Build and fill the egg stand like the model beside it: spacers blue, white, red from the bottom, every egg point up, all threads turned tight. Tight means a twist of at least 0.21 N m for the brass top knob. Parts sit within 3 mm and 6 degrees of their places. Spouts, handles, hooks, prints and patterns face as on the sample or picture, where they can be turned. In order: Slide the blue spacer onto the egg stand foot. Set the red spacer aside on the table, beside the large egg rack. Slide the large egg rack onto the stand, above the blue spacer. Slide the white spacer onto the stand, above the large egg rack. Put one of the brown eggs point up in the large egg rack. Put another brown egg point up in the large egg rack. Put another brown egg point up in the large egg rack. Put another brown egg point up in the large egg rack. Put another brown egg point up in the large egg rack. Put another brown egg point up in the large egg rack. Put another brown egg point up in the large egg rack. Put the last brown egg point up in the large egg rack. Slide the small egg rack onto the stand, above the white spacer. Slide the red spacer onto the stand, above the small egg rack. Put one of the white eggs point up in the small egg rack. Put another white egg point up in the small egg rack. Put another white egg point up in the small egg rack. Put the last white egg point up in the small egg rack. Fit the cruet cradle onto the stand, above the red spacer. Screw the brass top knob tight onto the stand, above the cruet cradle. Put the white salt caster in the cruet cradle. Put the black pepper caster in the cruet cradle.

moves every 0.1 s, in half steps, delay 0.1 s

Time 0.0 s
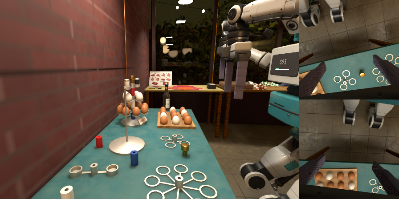C512 R599516460500600500477500403128e635461526 L573524390500600500477500403128e596468319

hold
R500496500 L500496500
R500484500e500484500 L500484500e500484500
R500466500e500466500 L500466500e500466500
R500454500e500456500 L500454500e500456500
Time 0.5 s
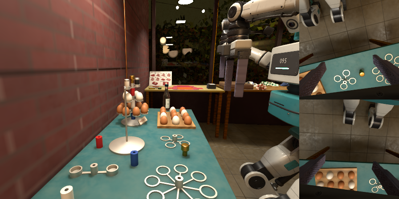C512 R599513460500600500477500403128e635459525 L573522390500600500477500403128e596467319

R500448500e500454498 L500448500e500454502
R500452500e500456498 L500454500e500456500
R500458500e500458500 L500458500e500458500
R500460500e500458500 L500458500e500458500
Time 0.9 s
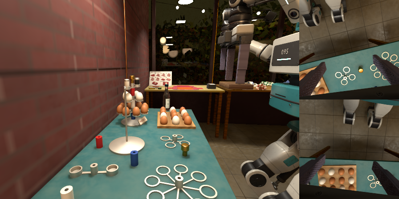C512 R599502460500600500477500403128e635449525 L573511390500600500477500403128e596457319

R500460500e500458500 L500458500e500458500
R500462500e500460500 L500462500e500460500
R500470500e500464502 L500470500e500464498
R500484500e500476502 L500484500e498476498
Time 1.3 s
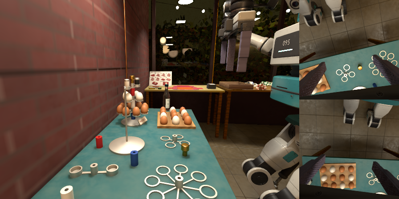C512 R599494460500600500477500403128e635440525 L573502390500600500477500403128e596447319

hold
hold
hold
hold
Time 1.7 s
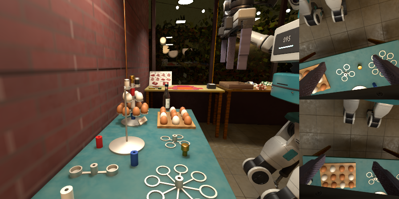C512 R599493460500600500477500403128e635437526 L573501390500600500477500403128e596445319

hold
B504500502
B515500508
B528500514
B540501520
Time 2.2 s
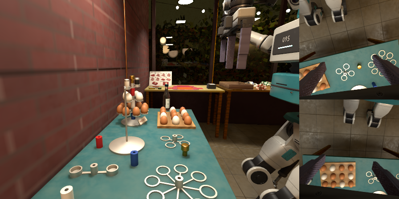C512 R597492460500600500478500403128e631437526 L572500389500600500478500402128e594444319

B550501526
B557502530
B560502531
B561502531
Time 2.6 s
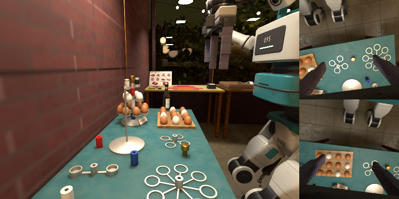C512 R573493458500600500485500401128e602437526 L553501385500600500485500401128e581444316

L500500498 B559501531
B554501529
B546501524
B536501519
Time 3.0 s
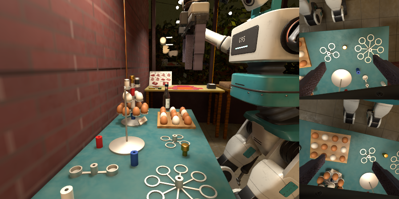C512 R543493452500600500494500400128e567437523 L530501378500600500495500400128e565445312

B525501513
L503498503 B512500506
hold
hold
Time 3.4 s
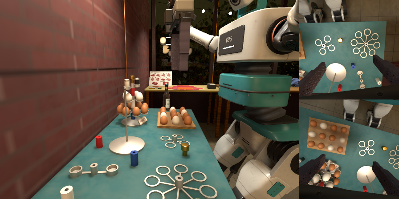C512 R530493449501600500499500400128e550437520 L520501374500600500499500400128e558445310

hold
hold
hold
L500500500
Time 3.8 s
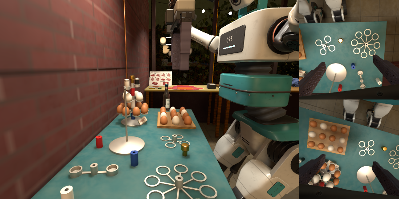C512 R531493449500600500499500400128e551437520 L521501375500600500499500400128e558444310

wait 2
E496503
E477515
E450532
E430545
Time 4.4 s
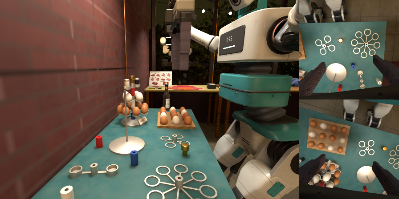C512 R531493449500600500499500400128e551437520 L521501375500600500499500400128e558445310

E430545
E452531
hold
hold
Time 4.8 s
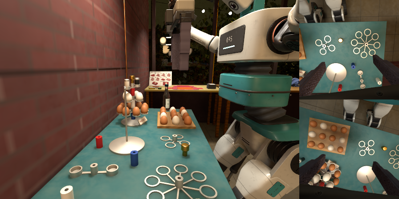C512 R530493449500600500499500400128e551437520 L521501375500600500499500400128e558445310

hold
hold
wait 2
R497504508500500500460 L500500500500496498460
R492508521500500500460 L500502500500492496460
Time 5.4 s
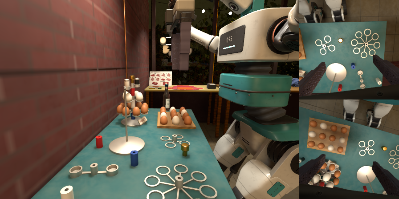C512 R530493449500600500499500400128e551437520 L521501375500600500499500400128e558445310

R482514538500500500460 L496510500501484492460
R476520555 L490520499501478488460
R470526570500500500460 L482532500500474486460
R464528578500500500460 L474542501502470486468
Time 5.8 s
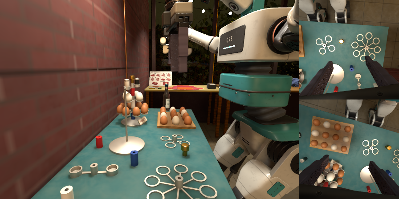C512 R527496457500600500499500400098e553441527 L520503375506600501510500401079e556445311

R463530583502500500477e527528547 L468552500504468485500
R463530583 L464558498504468485500
R465528582 L460562498506468485500
R465528580 L458566501506468485500
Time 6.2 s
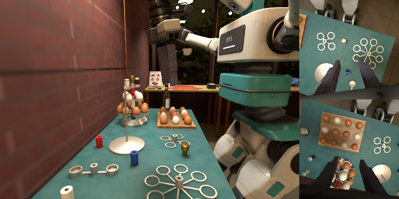C512 R519502475501600500499500400056e558448537 L513514374517598506534500406047e551451314

R468524572 L458568501507470487500e477532515
R473520561 L458566501509470487500e479534514
R483516544 L460564500509468487500e483538512
R489510527 L460566500509468489500e483542512
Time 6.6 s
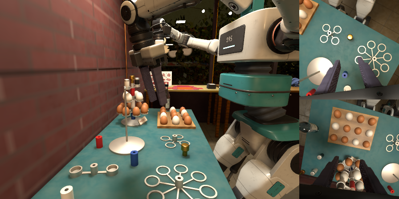C512 R512508491501600500499500400056e563454544 L504529375526595517555500416047e546459318

L460564500511468491500e485546510
R498500502 L462564500511468491500e485546512
L464560502513470491500e487542513
L466558502513470491500
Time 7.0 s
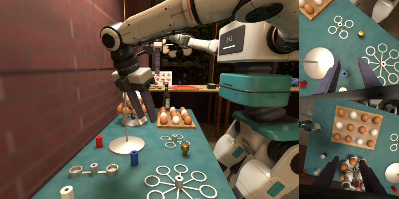C512 R511509495500600500499500400056e564455545 L495543375529591531574499432047e542469321

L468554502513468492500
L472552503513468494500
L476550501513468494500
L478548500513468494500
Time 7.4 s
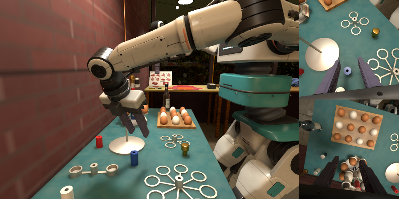C512 R511509495500600500499500400056e564456545 L488556375526585547588500452047e540479323

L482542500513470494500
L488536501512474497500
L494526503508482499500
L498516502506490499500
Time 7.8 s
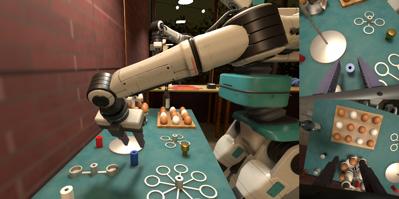C512 R511509494500600500499500400056e564456545 L484565375517578560596500473047e542487321

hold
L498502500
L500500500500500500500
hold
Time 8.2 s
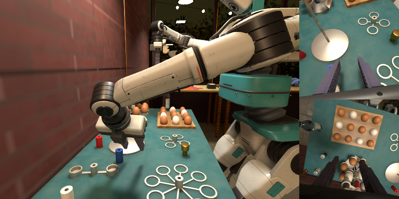C512 R511509494500600500499500400056e564456545 L484567376515577563597500477047e543489321

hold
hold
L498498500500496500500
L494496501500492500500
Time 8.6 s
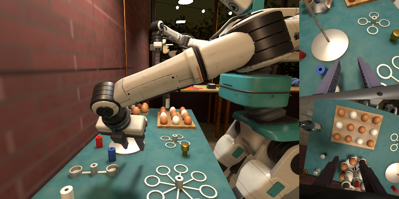C512 R511509495500600500499500400056e564456545 L484567376515577563597500477047e543489320

L482490502500484500500
L472482505500476500500
L460478506500470500500
L451480508500468500500
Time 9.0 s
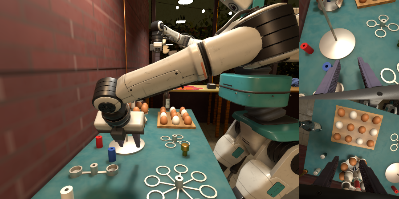C512 R511509494500600500499500400056e564456545 L480564376506577564600500492047e544487318

L445488512500468500500
L445496516500468502500
L450508520500470502500
L460518519500474500500e492502515
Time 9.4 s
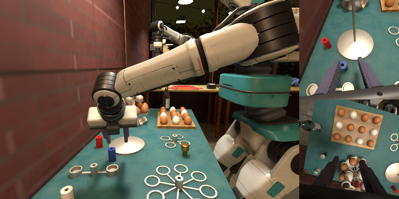C512 R511509495500600500499500400056e564456545 L468562379490577563599500516047e544486319

L473522515500480500500e491502513
L483516510500488500500
L492510505500494500500
hold
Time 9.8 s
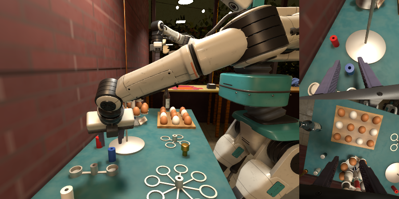C512 R511509494500600500499500400056e564455545 L462566382482577562596499529047e542487322

L502500500
hold
L500502500
L500510500
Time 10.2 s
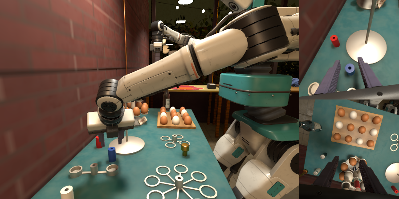C512 R511509494500600500499500400056e564455545 L462566382482577562596500529047e542487322

L500524500
L500542500
L500552500
L500546500
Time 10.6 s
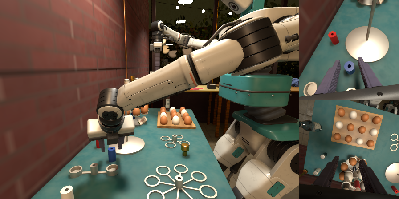C512 R511509495500600500499500400056e564455545 L462573382482577562596500529047e542490324

L500530500
L500514500
L500504500
hold
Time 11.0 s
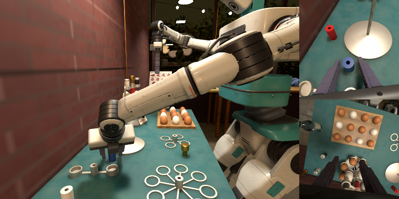C512 R511509494500600500499500400056e564455545 L462579382482576562596500529047e541495327

hold
L500500500500500500460
L500500500500500500460
L500500500500500500460
hold
L500500500500500500463
hold
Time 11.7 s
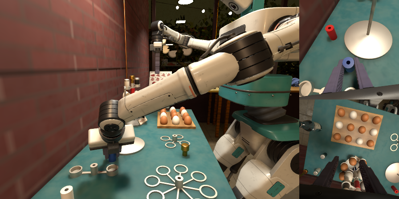C512 R511509495500600500499500400056e564455545 L462579382482576562596500529025e541495327

hold
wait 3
L500488500
L500470502
L507446509
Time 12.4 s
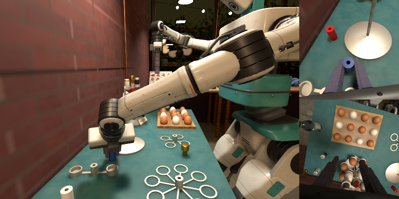C512 R511509494500600500499500400056e564455545 L462577382482577562596500529025e541495326

L518426516500496500500
L523410522500494500500
L525402523500494500500e514426464
L525400525500492498500
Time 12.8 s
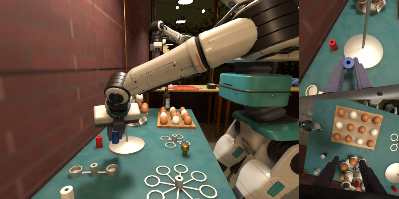C512 R511509494500600500499500400056e564455545 L466560386479577561595501532025e544484318

L527400525500490498500
L527400525500490500500
L525400525502490500500
L523400526502488498500
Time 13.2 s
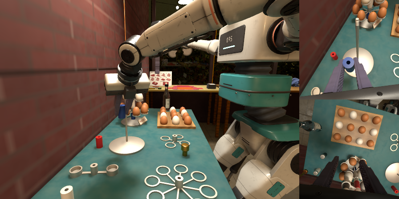C512 R511509494500600500499500400056e564455545 L472538392474577559592501540025e549467312

L523402524500486498500e522428498
L523408522500486500500
L520418520500488500500
L514442515500490498500
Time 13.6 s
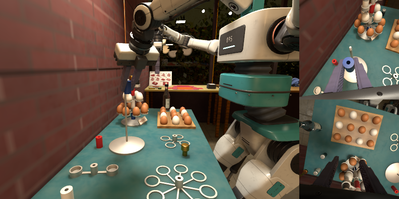C512 R511509495500600500499500400056e564455545 L477517397468577556587500549025e554453311

L507466509500494498500
L502486504
L500496502
hold
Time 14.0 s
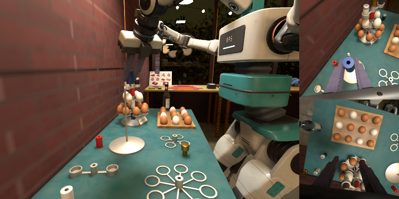C512 R511509494500600500499500400056e564455545 L478510398467577554585500552025e556447311

L500500500
L498500502
L495500509
L488502521
L478504537
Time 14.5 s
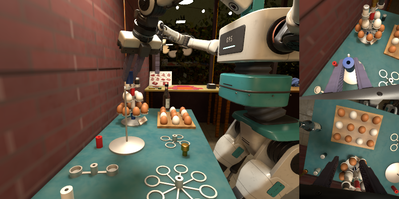C512 R511509494500600500499500400056e564455545 L477510400467577554585500552025e555447312

L471506545
L476510539
L485514524502498502500
L493514509
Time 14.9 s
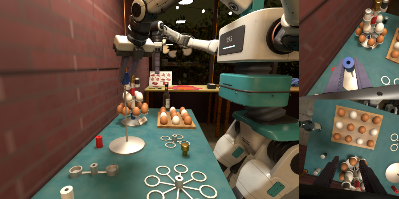C512 R511509495500600500499500400056e564455545 L472512408467577554585500552025e548447320

L498516502
L500518500
L500520500
L502518500
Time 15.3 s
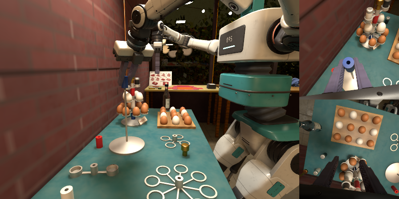C512 R511509495500600500499500400056e564455545 L472516409466576555585500553025e547448320

L502516500
L500510498
hold
hold
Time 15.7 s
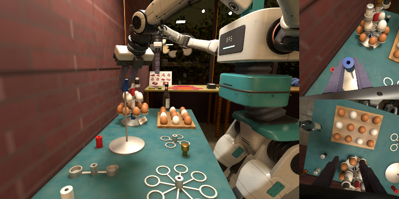C512 R511509495500600500499500400056e564455545 L472519409466576555585500553025e547450320

L500498500
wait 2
L500510500
L500522500e494504505
L500536500e493506507
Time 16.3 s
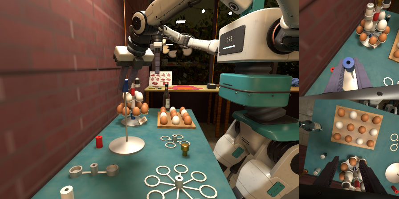C512 R511509495500600500499500400056e564455545 L472520409466576555585500553025e547450320

L500542500
L500546500
L500548500
L500556500
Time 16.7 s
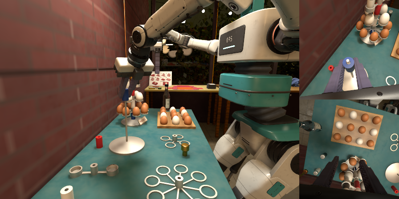C512 R511509494500600500499500400056e564455545 L472529409466576555585500553025e545453321

L500566500
L500574500
L500578500
L500578500
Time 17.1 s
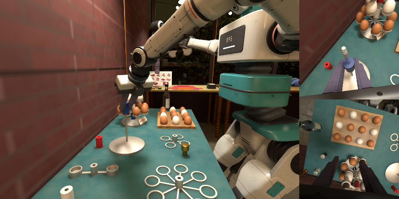C512 R511509495500600500499500400056e564455545 L472544409466576555585500553025e542459323

L500576500
L500576500
L500576498
L500570498
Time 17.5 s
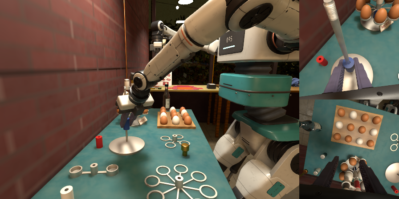C512 R511509495500600500499500400056e564455545 L472562409466576555585500553025e539469325

L500558500
L500540500
L500524500
L500510500
